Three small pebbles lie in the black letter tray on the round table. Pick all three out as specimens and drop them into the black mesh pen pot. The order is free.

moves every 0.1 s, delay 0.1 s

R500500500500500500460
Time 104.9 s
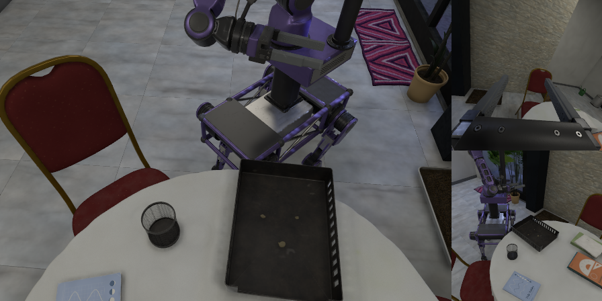C552 R549598385596507472474479406080e512541469

R500502498501501500460
R499505496501503501460
R499512492503505501500
R498518488505509502500
R497525483507512502500
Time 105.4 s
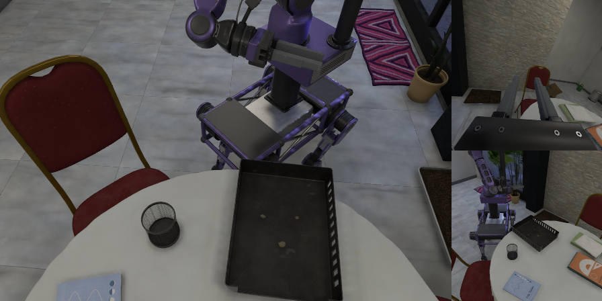C552 R549602382594509467469482407033e512542468

R496529480508514503500
R495533477509516503500
R496533477509516504500
R495534478509516504500
R495533479509516504500
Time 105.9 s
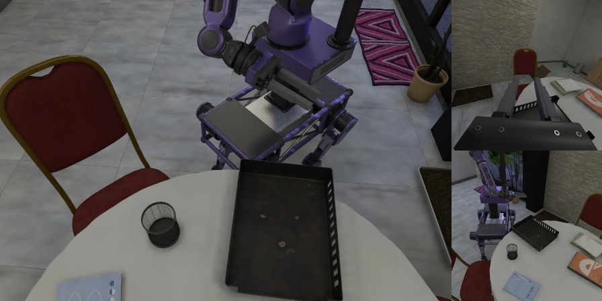C552 R546619371581521445445493417033e512543466

R494533478509517504500
R495533478509516503500
R494533479508516503500
R494533479509516504500
R494533479509516504500
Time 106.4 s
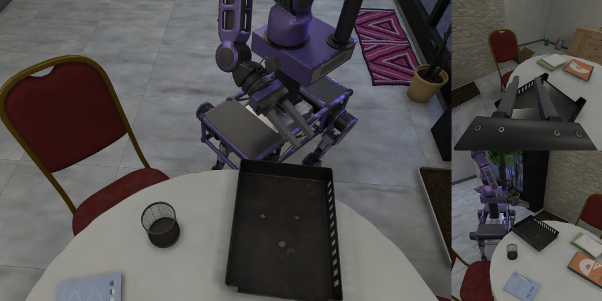C552 R543639357557538427421502439033e511546458

R494533479509516504500
R494533480509517504500
R494533480509517504500
R493534481509516503500
R493533481509516503500
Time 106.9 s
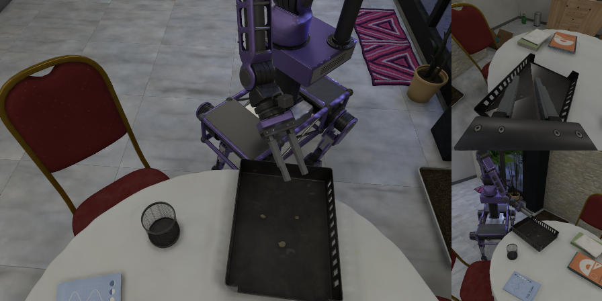C552 R540656347533553422407505464033e514550449

R493533481509516504500
R493534479509516504500e540512465
R493534477508516503500e547515464
R493532475507514503500e548519466
R494527477505511503500e541521472
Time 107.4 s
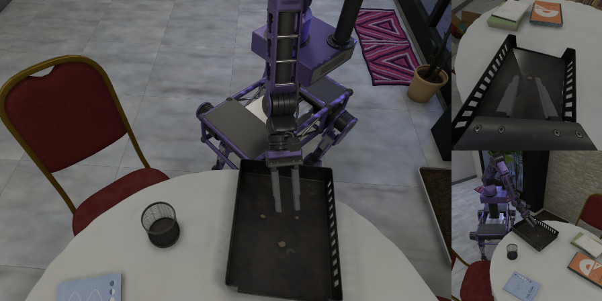C552 R537675336508567426400503492033e531557431

R495521480503508502500e531519478
R496515485502506501500
R497510490501504501500
R499505495
R500501499
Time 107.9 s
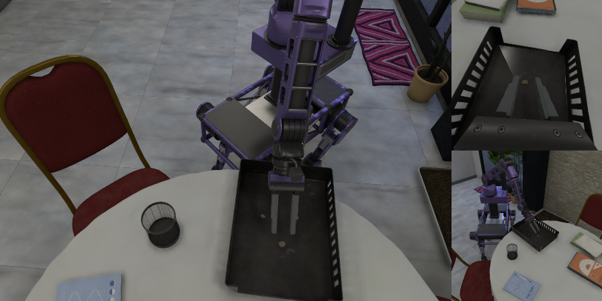C552 R535685327497570429400500504033e545567420

hold
hold
R500501500501500500495
R500505499e504504497
R500511497500500500500e508509493
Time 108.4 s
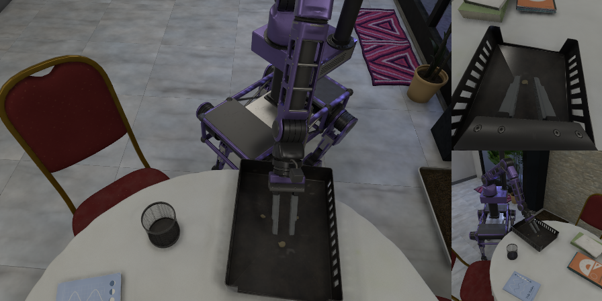C552 R535686327497571430400500504028e546567419

R501518495e510516489
R501523494e510520487
R501520495e509518489
R501513496e508513493
R500507498e506508496
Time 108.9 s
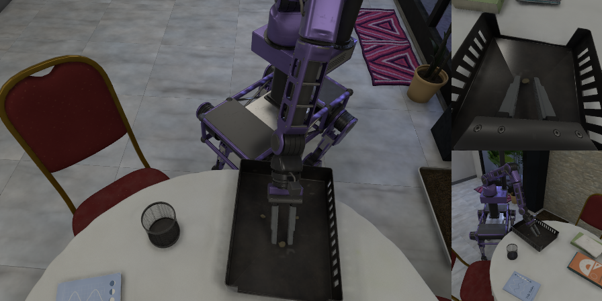C552 R536695324497571429400500504028e550576414

R500504499e505505497
R500502499500500500472
hold
R500502500
hold
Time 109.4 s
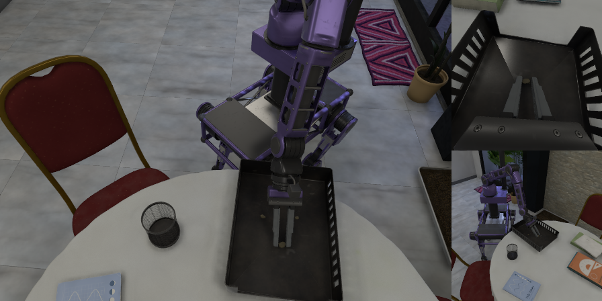C552 R536696324497570429400500504020e552577413

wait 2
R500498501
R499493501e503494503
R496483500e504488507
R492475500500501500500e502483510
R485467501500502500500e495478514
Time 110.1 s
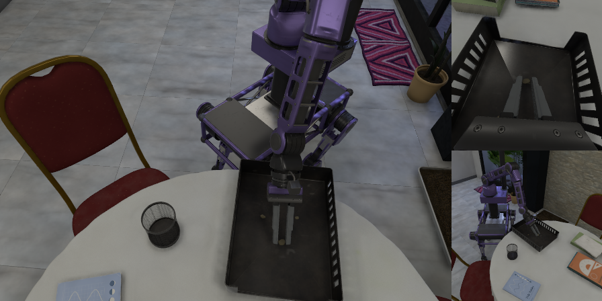C552 R534691324497571429400500504020e553574415

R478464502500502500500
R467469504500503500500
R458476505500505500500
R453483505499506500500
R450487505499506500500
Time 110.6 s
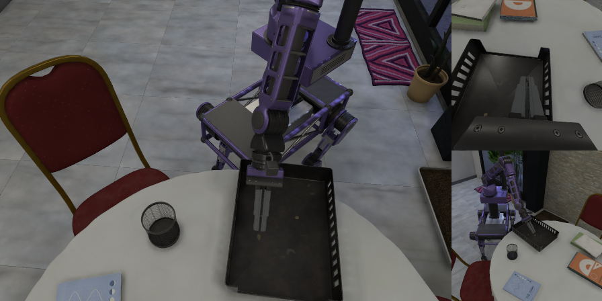C552 R517675326492570429401500511000e543563423

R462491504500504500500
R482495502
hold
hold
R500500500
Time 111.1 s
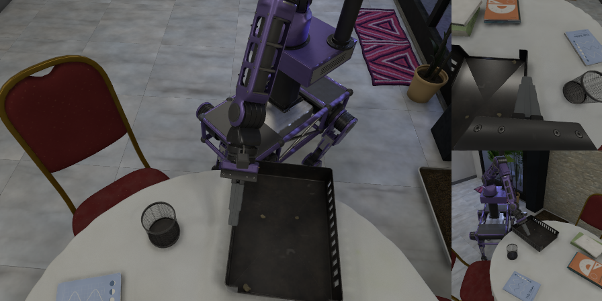C552 R504671327489570430401500516000e534561426

hold
R500500500500500500532
R502501498
R505503495
R510507488499500500500
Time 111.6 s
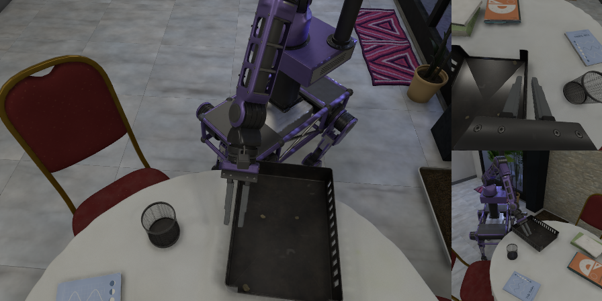C552 R505672326489570430401500516028e534562426

R514511481498500500500
R516516474498501501500
R515520468498501501500
R511521466498500501500
R504520469498500500500
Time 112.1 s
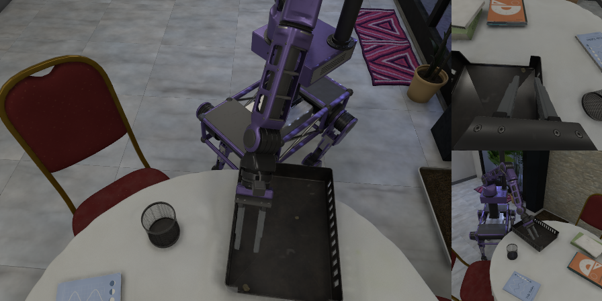C552 R513680313488568428401500517032e541571417

R501517475498500500500
R499513480498501500500
R500509486
R500506492e504511495
R499502496
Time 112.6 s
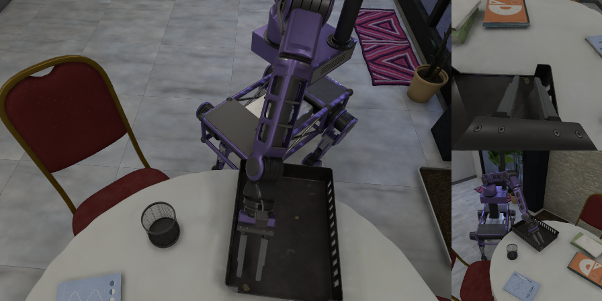C552 R513688301487566426402500518032e542586410

hold
hold
hold
R500503498500500500495
R499507497
R498513495
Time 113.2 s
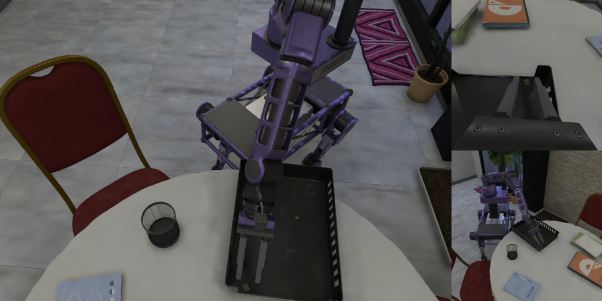C552 R513688301487566426402500517030e542587409

R498516494499500501500
R498514494
R500510496
R498506498
R500503499
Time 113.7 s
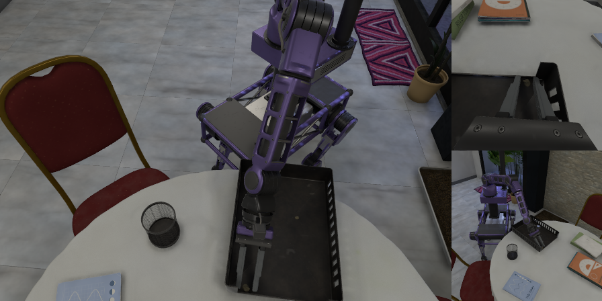C552 R512695298487565425402500517027e542595407

hold
R500502500
hold
R500502500501500500473
hold
hold
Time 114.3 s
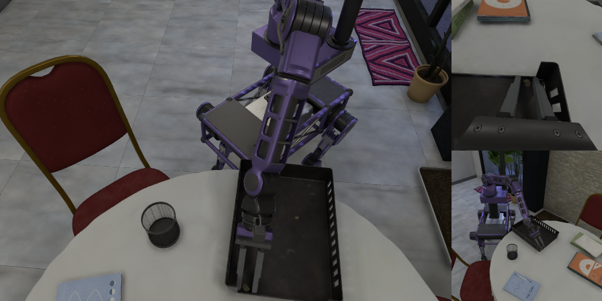C552 R512696297487565426402500517020e542595406

hold
hold
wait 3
R499498501
R499492503
R499481504
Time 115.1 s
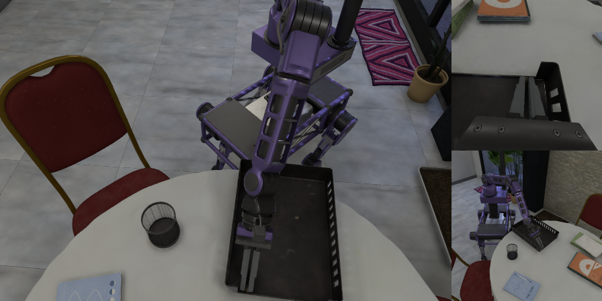C552 R512695298487566426402500517007e541595407

R498473506500501500500
R495464509
R491459512500501500500
R480461517501503499500
R471467521501504499500
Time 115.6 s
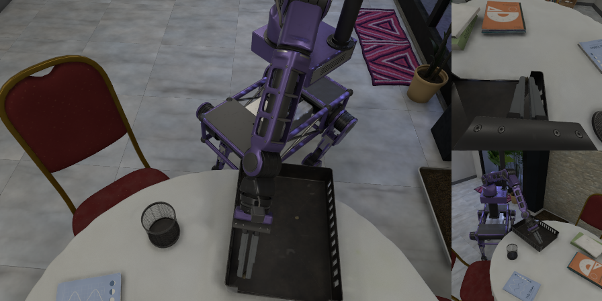C552 R509679302485565426402499519007e539580412

R462477524501504500500
R458485525501505500500
R455488525501506499500
R456489525502505499500
R455492525502505500500
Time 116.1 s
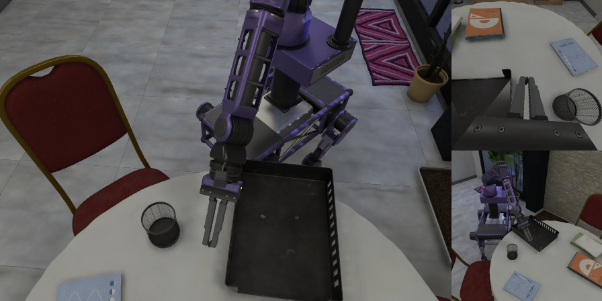C552 R489667315479567429404500528007e526568423

R456495525501505500500
R462503523501504499500
R466510521501503499500
R474514516500502500500
R482513511
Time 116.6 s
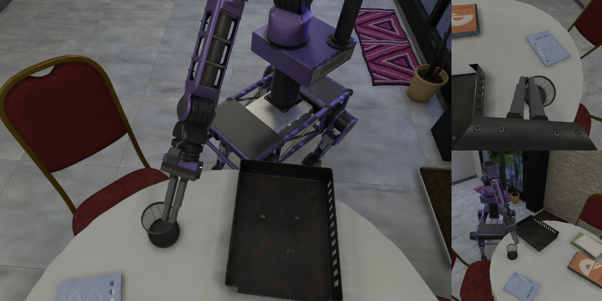C552 R465667328474569432407500536007e510567432

R489510507500501500500
R493507505
hold
hold
R500500500
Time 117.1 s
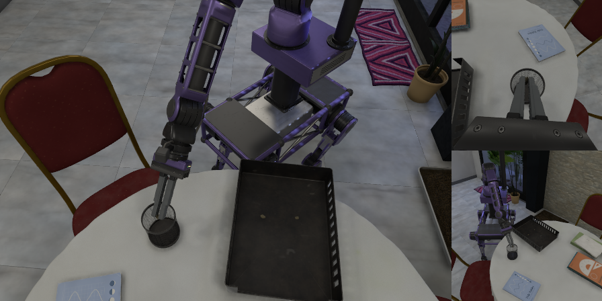C552 R460671331474569432407500537007e509569431

hold
R500500500500500500522
hold
hold
hold
hold
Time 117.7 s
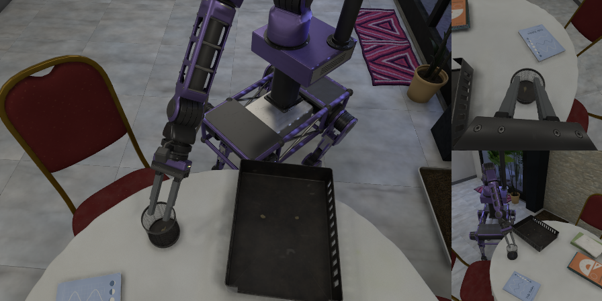C552 R461671331473569432407500537029e509569431

hold
hold
hold
R504496501
R509491502
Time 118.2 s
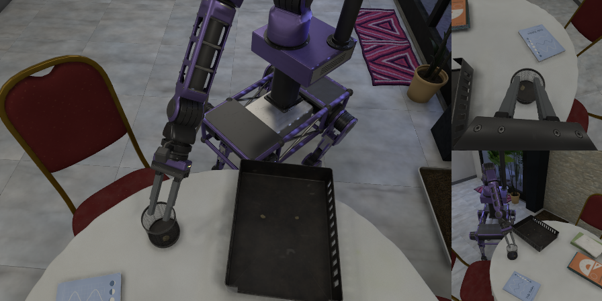C552 R461671331473569432407500537029e510568431

R519485503501500500500
R530482505501499500500
R542485508501499500500
R549492510502499500500e542479500
R553499510502499500500e544484498
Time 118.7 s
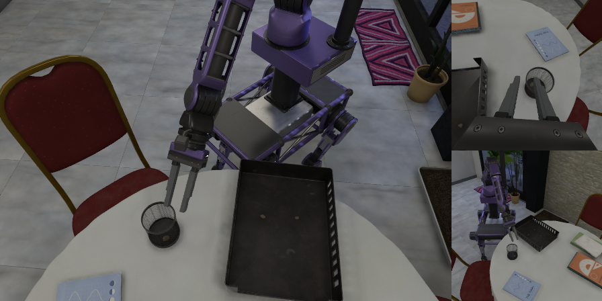C552 R474664334474569433407500536029e521559432

R552505511502499499500e548490495
R553509510e553496493
R552512510501499500500e555501493
R550519510502498500500e557509490
R546526509e558517488
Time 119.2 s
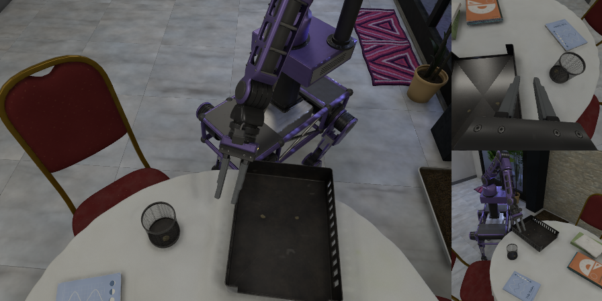C552 R506668341476572434406500534029e555556429

R540530507e557525487
R532531506e553531487
R522527504e542530489
R515523503501500499500e531527492
R510517502e521520495
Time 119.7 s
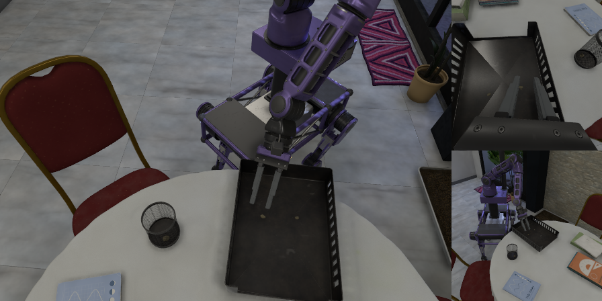C552 R522682344477572435406499533029e577568423

R506510501500499500500e513513497
R502504501e506505499
hold
hold
R500504499500500500495
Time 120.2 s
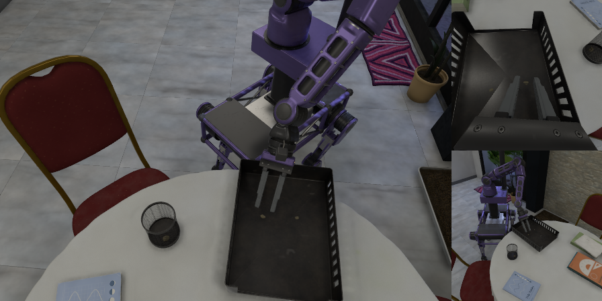C552 R525687345478573435405500532029e584575422

R499509498
R499515497
R499518496
R499515496
R499511498
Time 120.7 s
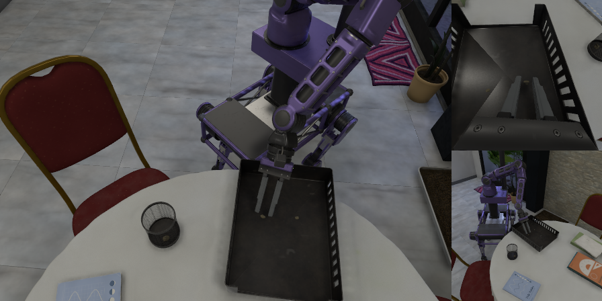C552 R525694343478573435405500532024e584582418

R499507499
hold
R500502499
R500502499500500500476
hold
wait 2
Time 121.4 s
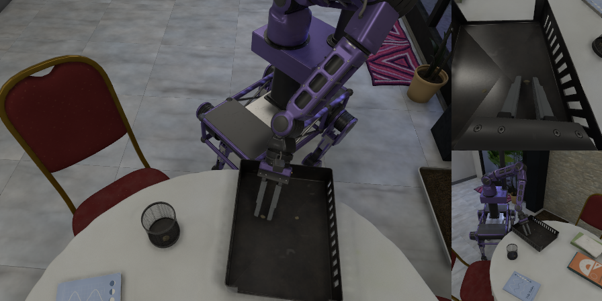C552 R525696343478573435405500532024e585583417

hold
hold
hold
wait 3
R499498501
R498492500
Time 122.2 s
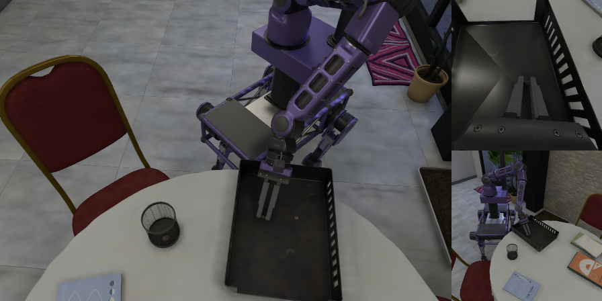C552 R525696343478573435405500532013e585583418

R496481499
R493472499500501500500
R488464498
R482459497500501500500
R469464495499502500500
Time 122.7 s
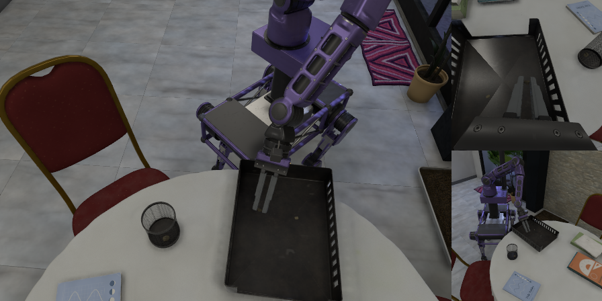C552 R520682342477573435406500533013e579572421

R458473493499502501500
R451481492499502501500
R451485492498503500500
R449487491498503500500
R449488491499503501500e464502497
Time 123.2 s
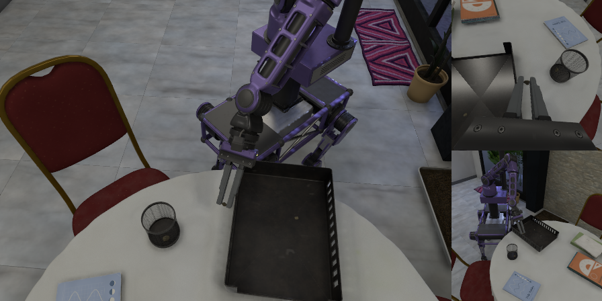C552 R496669338474571435407500538013e560563423

R449490492499503501500e465504497
R451493492498502500500e464507496
R453500492498502500500e468512494
R460507493e473517492
R470511495500501501500
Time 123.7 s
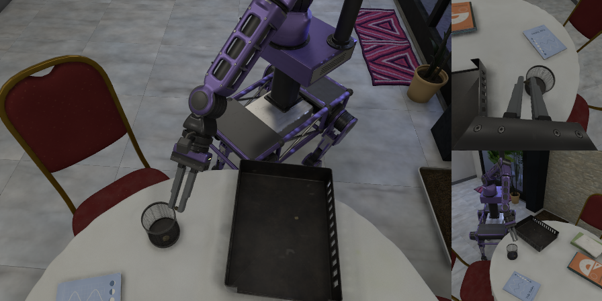C552 R467667333470569435409500542013e537568420

R477512497
R486510497
R492506498499501500500
R497503499
R499501500500500500500
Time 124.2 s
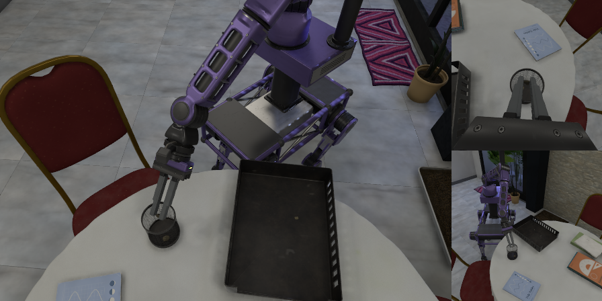C552 R460671331469569435410500543013e532573418

hold
hold
R500500500500500500513
hold
hold
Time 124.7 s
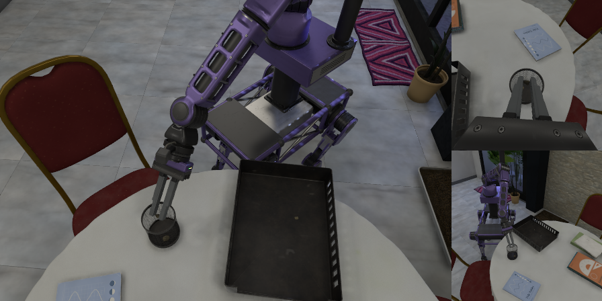C552 R460671331469569435410500543026e532573418

hold
hold
hold
hold
R505497501501499500500
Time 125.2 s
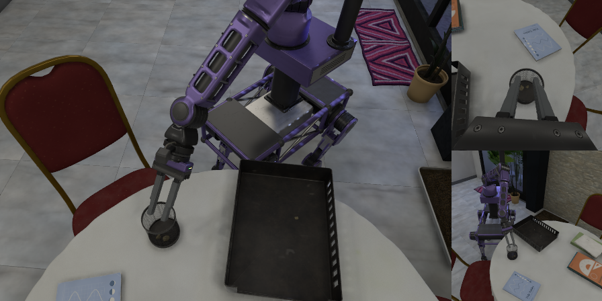C552 R460671331469569435410500543026e532573418

R512494501503498500500
R524490502505496499500
R535490503508494498500e514482509
R546495505511492498500e526486505
R554503506513491498500e535493500
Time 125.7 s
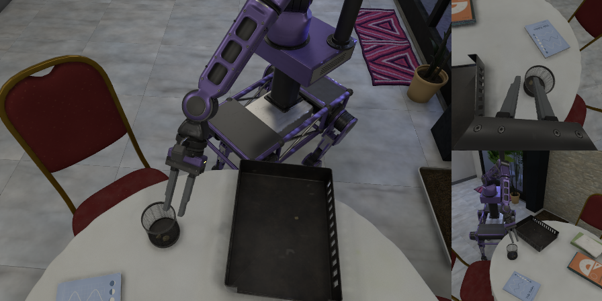C552 R472667333475575439407498536026e535567421

R556508507513491497500e539498497
R555510507513491497500e538503496
R555512507513490497500e537505496
R556512507513490497500e535507497
R556511507513490497500e532507499
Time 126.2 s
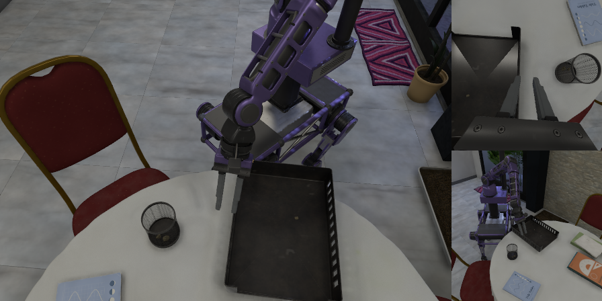C552 R506673337490590458401496515026e559567420

R555511507514490498500e530509499
R555511507513491498500e528510499
R554514507512491497500
R548517506510492498500
R541520505508494498500
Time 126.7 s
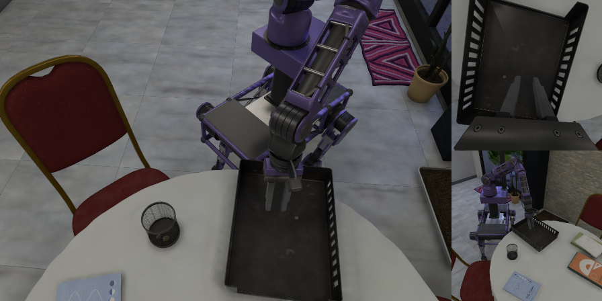C552 R533679341498597477400498498026e571571420

R533520504506496498500
R523518503504497499500
R514512501502498500500
R509508501501499500500
hold
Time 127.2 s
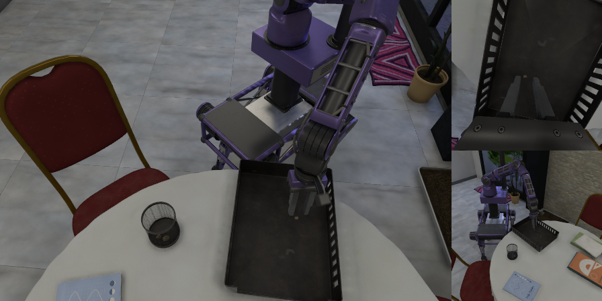C552 R547688343501599486400499492026e578577418

hold
hold
R500500500
R500501500500500499494
R500504500500501499500
R499508499500502500500
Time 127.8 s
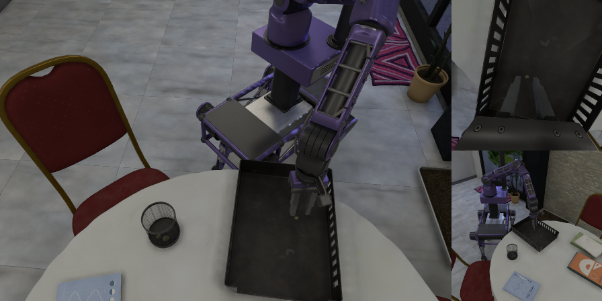C552 R548689343501599486400500492021e578577418

R499514499500503500500
R499518499500504500500
R499516499
R500512500
R499507500
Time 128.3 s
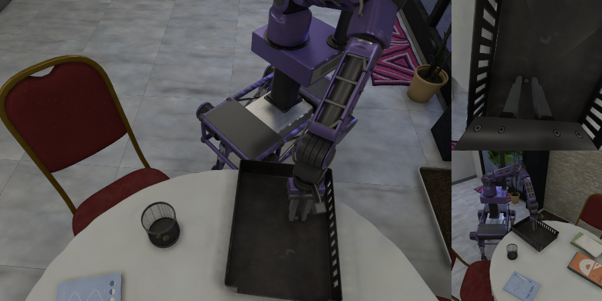C552 R547697342501599486400500497020e578583415

R500504500
R500504500500500500480
hold
hold
hold
